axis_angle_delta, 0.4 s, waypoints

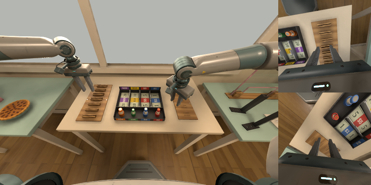R 484 -222 134, 12 -19 -98, 83 55 -1, 36. L 555 325 168, 0 0 -100, 1 100 0, 44. Base. Head 0 47. Camera 136 0 585, 68 0 -73, 0 -100 0

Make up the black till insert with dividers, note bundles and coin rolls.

right position: 2.2 -8.0 1.5; rotation: 0.85 0.52 -0.01 12.3
left position: 0.0 -0.1 0.0; rotation: -0.17 -0.07 -0.98 0.5
base: 0.0 0.0 0.0
